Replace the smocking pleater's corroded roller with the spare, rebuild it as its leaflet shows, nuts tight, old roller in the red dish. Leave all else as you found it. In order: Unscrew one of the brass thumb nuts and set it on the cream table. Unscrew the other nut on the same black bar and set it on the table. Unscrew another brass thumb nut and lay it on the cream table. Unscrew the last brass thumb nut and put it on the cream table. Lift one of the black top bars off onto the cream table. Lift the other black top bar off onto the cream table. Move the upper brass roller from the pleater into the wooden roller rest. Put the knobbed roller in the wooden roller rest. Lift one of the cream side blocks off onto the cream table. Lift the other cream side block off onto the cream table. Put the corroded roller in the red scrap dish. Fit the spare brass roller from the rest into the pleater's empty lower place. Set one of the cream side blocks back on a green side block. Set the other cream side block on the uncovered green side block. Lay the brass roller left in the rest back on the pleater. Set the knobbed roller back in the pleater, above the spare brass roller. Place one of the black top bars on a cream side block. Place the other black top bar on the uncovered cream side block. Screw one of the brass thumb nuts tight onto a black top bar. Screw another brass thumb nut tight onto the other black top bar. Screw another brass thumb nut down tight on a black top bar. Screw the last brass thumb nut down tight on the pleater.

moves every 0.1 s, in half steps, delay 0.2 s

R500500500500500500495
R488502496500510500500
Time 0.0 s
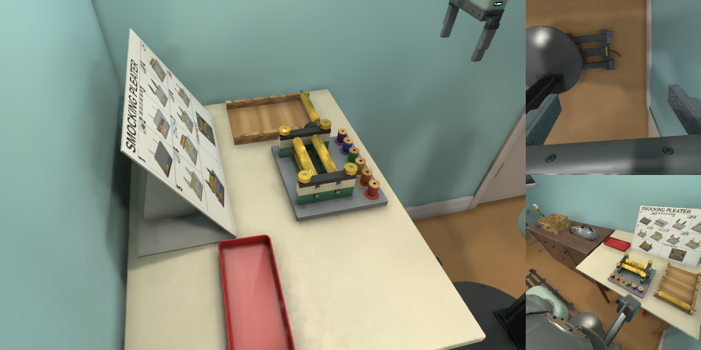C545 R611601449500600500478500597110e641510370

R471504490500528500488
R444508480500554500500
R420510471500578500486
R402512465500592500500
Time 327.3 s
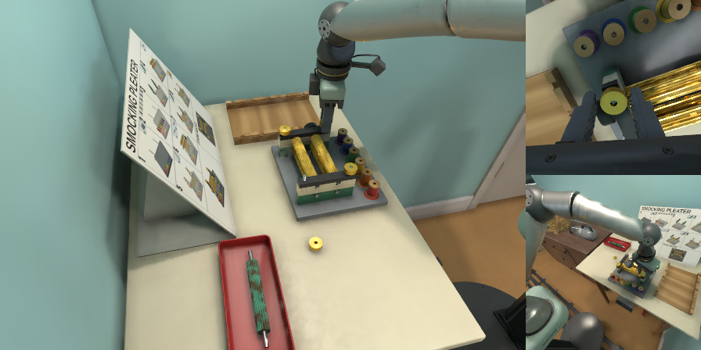C545 R534632418500600500507500400035e587541352

R500500500500382500500
R500500500500382500500
R500500500500382500500e515486526
R500500500500382500500
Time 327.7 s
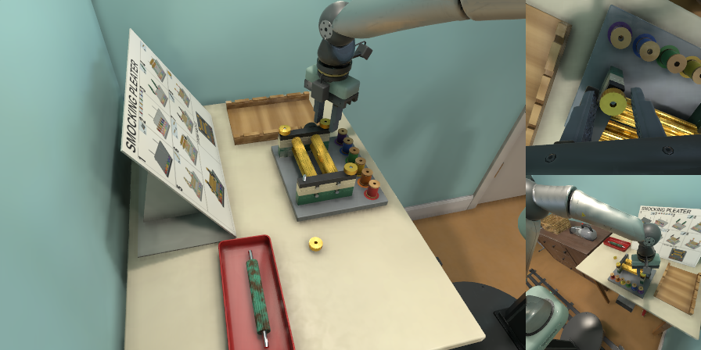C545 R534632418500600500581500442035e591536358

R500500500500382500500
R500500500500382500500
R500500500500382500500
R500500500500382500500
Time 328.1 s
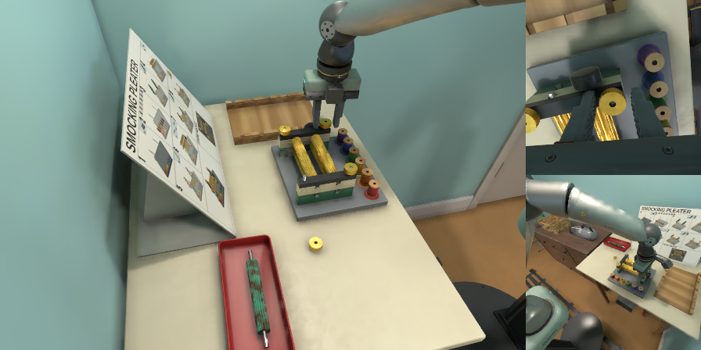C545 R534632418500600500592500538035e595533365

R500498500500382500500
R500500500502382499500
R500500500502384499500
R500500500500384500500
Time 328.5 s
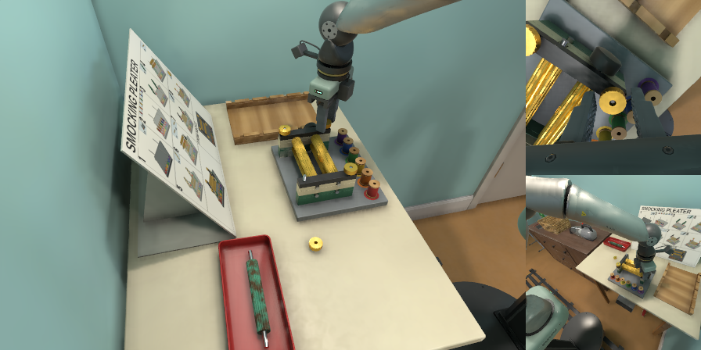C545 R534632418500600501528499596035e599531371

R500500500500382500500
R500500500499382498500
R500500500499382498500
R500500500500382500500
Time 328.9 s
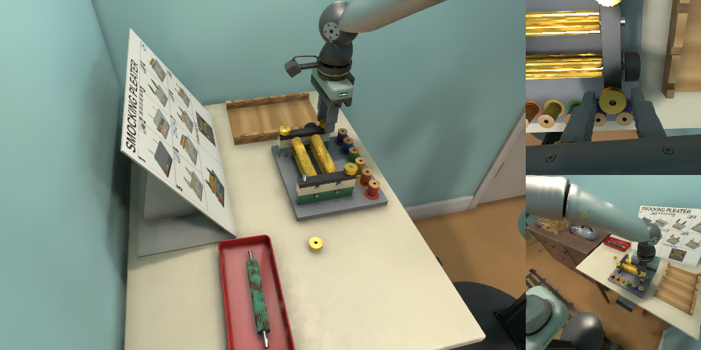C545 R534632418500600500452500588035e603530378

R500500500500382500500
R500500500500382500500
R500502500500384500500
R500500500500382500500
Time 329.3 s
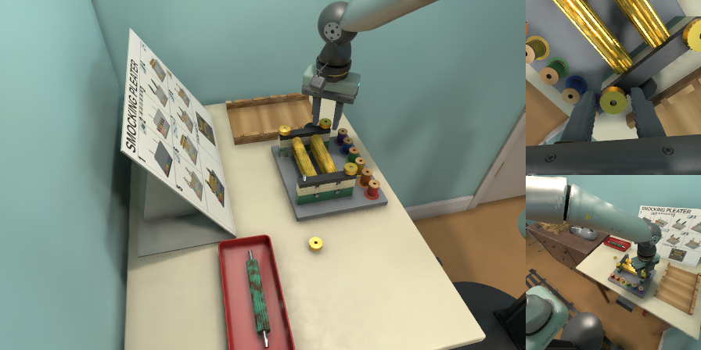C545 R534632418500600500400500506035e606530384

R500500500500398500465
R500500500500482500500
R502500499498572501500
R502500499500612500500
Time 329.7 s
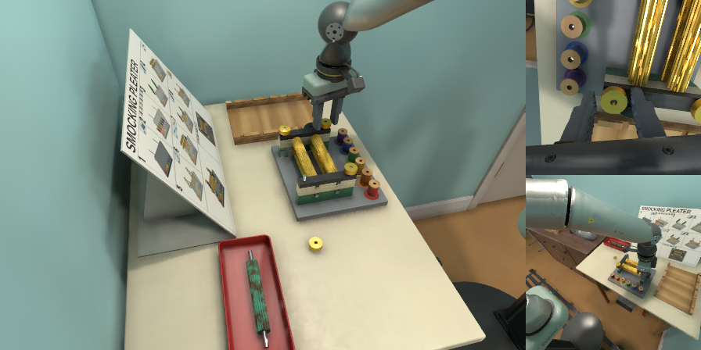C545 R534632418500600500408500460025e608530389

R502500499500618500500e481498465
R500500500500620500500
R500500500500620500500
R500500500500618500500
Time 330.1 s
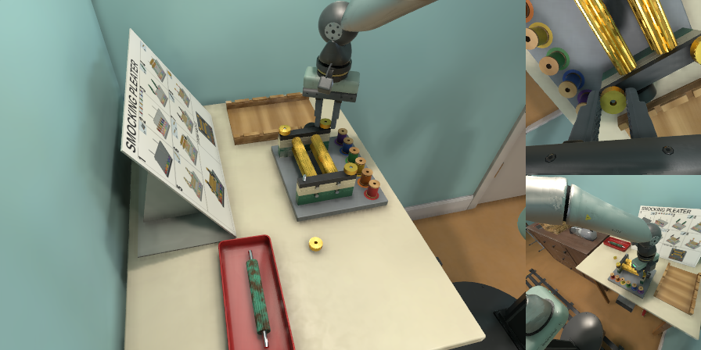C545 R534632418500600500410500544024e605530382

R500500500500618500500
R500500500500618500500
R500500500500618500500
R500500500500618500500
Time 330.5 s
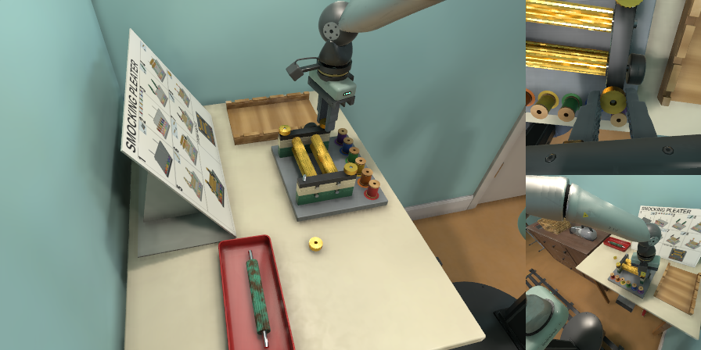C545 R534632418500600500479500598024e601530376

R500500500500618500500
R498500501500618500500
R498500501500618500500
R499500503500618500500
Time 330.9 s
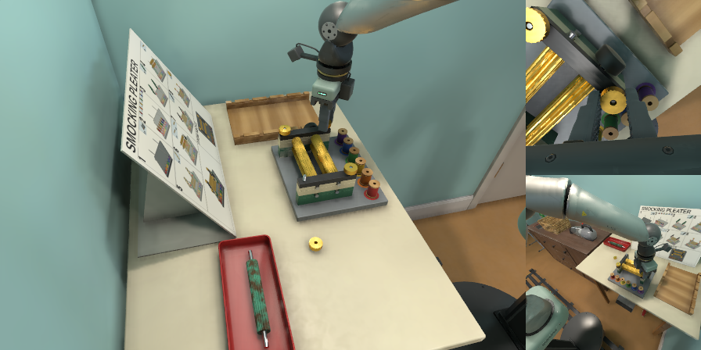C545 R534632418500600500572500570024e598531369

R499500503500618500500e480514466
R501500502500618500500
R501500502500618500500
R501500502500618500500
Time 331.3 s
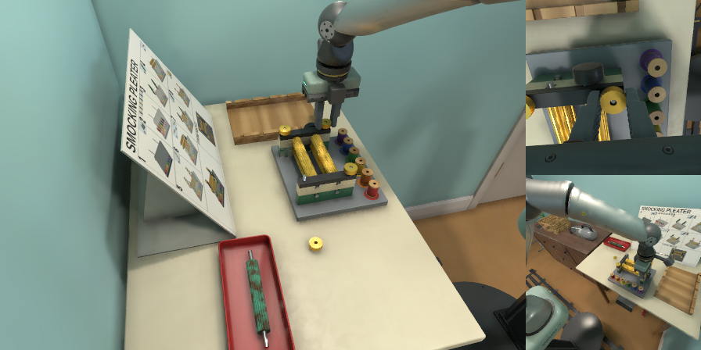C545 R534632417500600500600500499024e594534362

R501500502502616499500
R501500502502618499500
R501502502500618500500
R501500502500618500500
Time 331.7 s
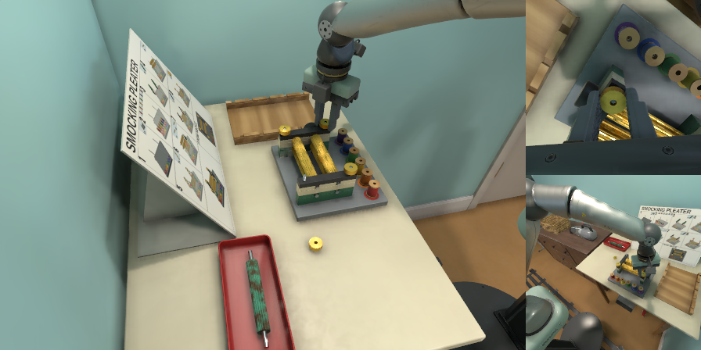C545 R534632418500600500552500415024e590538356

R501500502500610500500
R503500501500568500500
R503500501500524500500
hold
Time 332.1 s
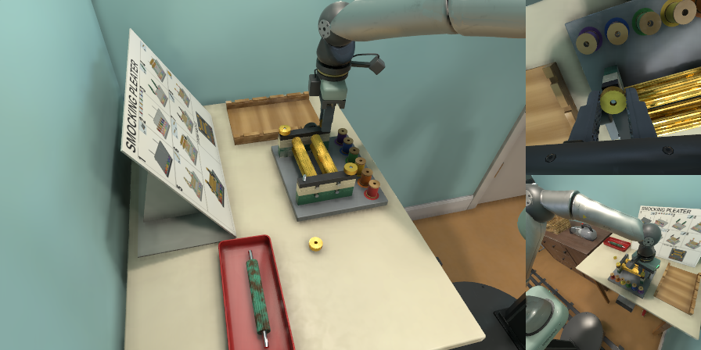C545 R534632418499600500491500400024e586542351

hold
R503500501500448500511e505494509
R503500501502398499500
R500500500502382499500
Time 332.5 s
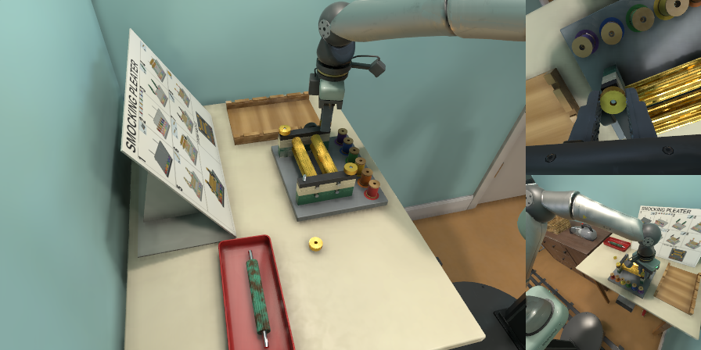C545 R534632418499600500505500400033e587542351

R499500498500382500500
R500500500499382498500
R500500500499382498500
R500500500500382500500
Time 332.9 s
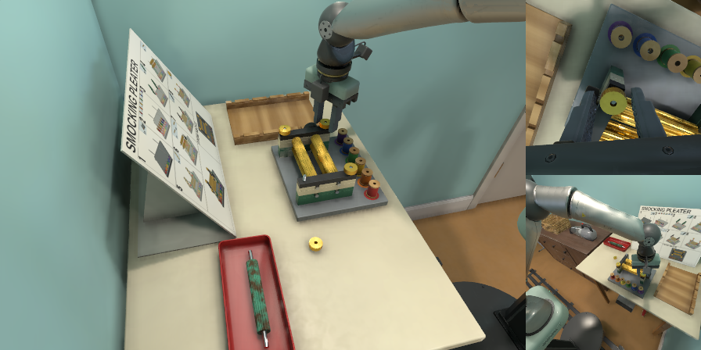C545 R534632418500600500587500451035e591537358

R500500500500382500500
R500500500500382500500
R498500501500382500500
R502500499500382500500
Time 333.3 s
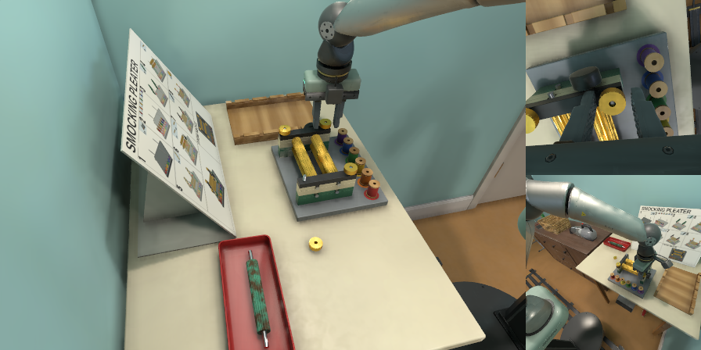C545 R534633418500600500596500528035e595533365

R499500498500382500500
R500500500500382500500
R501500502500384500500
R500500500499384498500
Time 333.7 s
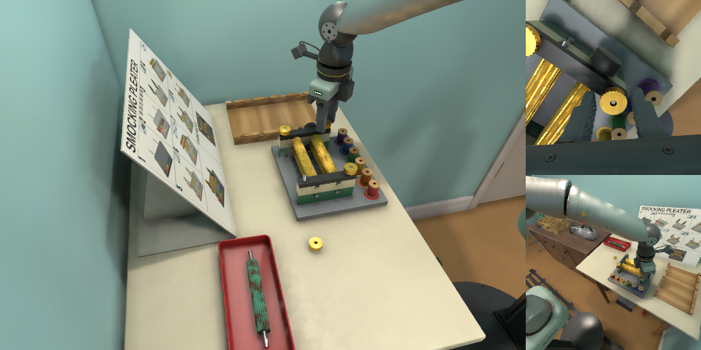C545 R534633418500600500538500592035e599531372

R500500500500382500500
R500500500500382500500
R502500499500382500500e511496522
R500500500500382500500
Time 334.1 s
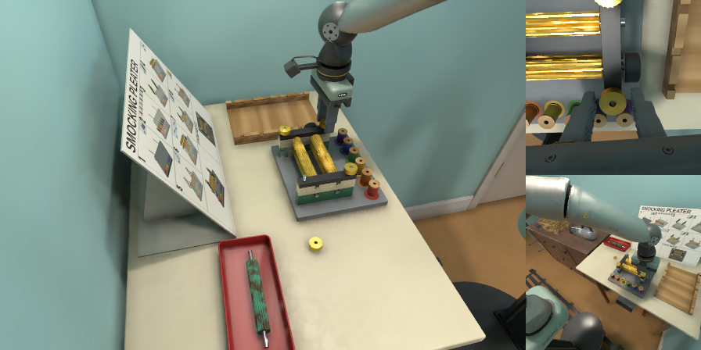C545 R534632418500600500442500582035e603530378

R500500500500382500500
R500500500500382500500
R500500500500382500500
R500500500500384500500
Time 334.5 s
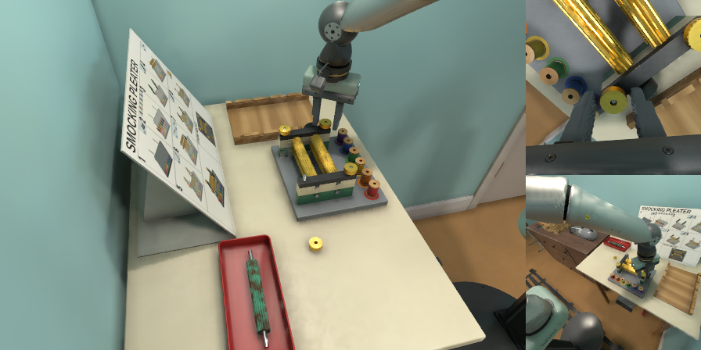C545 R534632418500600500400500505035e605530384

R500500500500400500465
R500500500500482500500
R500500500500570500500
R500500500500610500500
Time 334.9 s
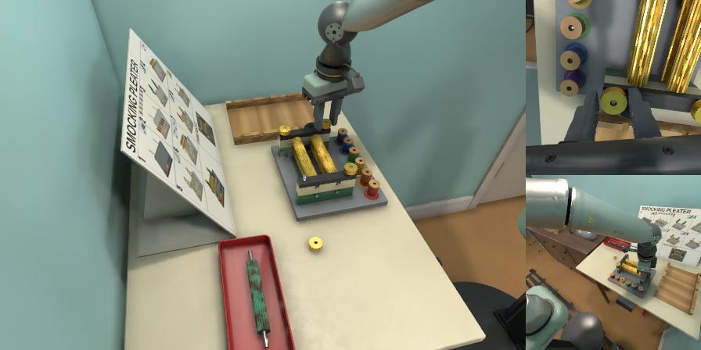C545 R534632418500600500408500460025e607530388

R500500500500618500500
R500500500500620500500
R500500500500620500500
R500500500500618500500
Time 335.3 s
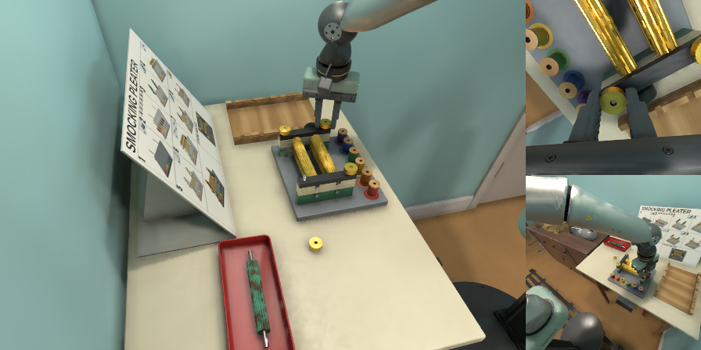C545 R534632418500600500416500554024e604530382

R500500500500618500500
R500500500500618500500
R500500500500618500500
R500500500500616500500
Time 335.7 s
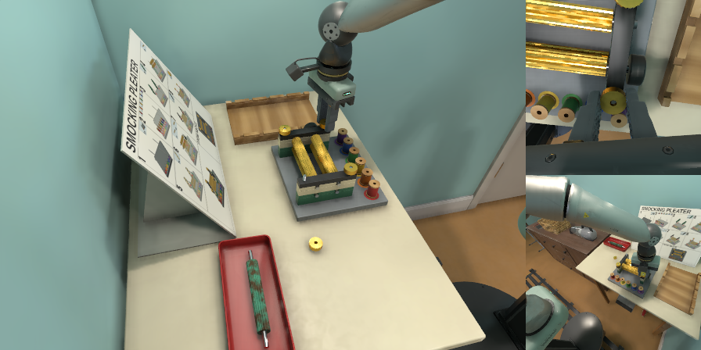C545 R534632418500600500479500598024e601530376

R500500500500616500500
R500500500500618500500e480510466
R501500502500618500500
R501500502500618500500
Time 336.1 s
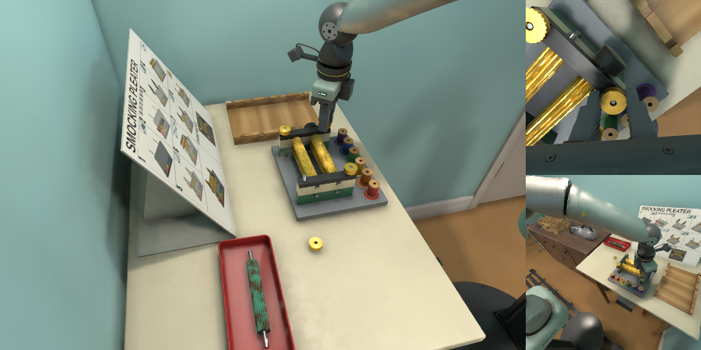C545 R534633418500600500571500570024e598531369

R501500502500618500500
R501500502500618500500
R501500502500618500500
R501500502500618500500
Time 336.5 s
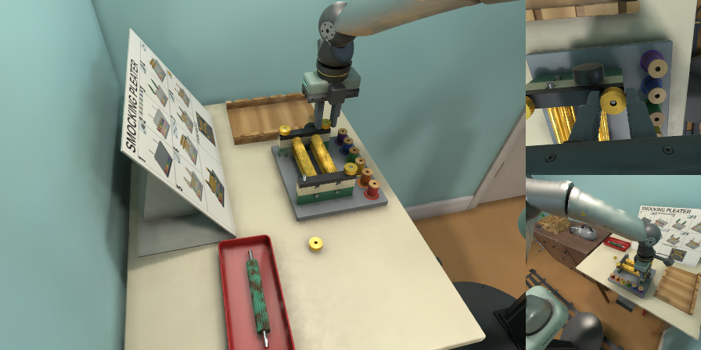C545 R534633418500600500600500499024e594534362

R501502502500618500500
R501502502500618500500
R501502502500618500500
R501502502500618500500e477528465
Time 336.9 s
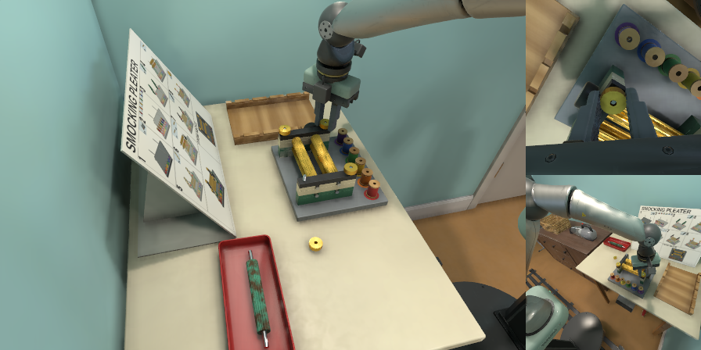C545 R534633418500600500562500421024e590538356

R501500502500610500500
R501500502499568498500
R501500502499524498500
hold
